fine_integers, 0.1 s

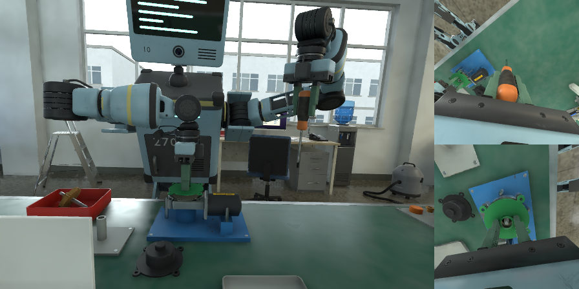R 402 58 114, 1 0 -100, -100 4 -1, 31. L 430 362 329, -1 -1 -100, 72 69 -1, 29. Base. Camera 995 107 318, -99 6 -15, 5 100 4
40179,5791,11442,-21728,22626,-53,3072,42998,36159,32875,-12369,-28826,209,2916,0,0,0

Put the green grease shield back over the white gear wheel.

40189,5741,11242,-21776,22578,-53,50,42991,36155,32905,-12370,-28826,208,45,-8,16,0
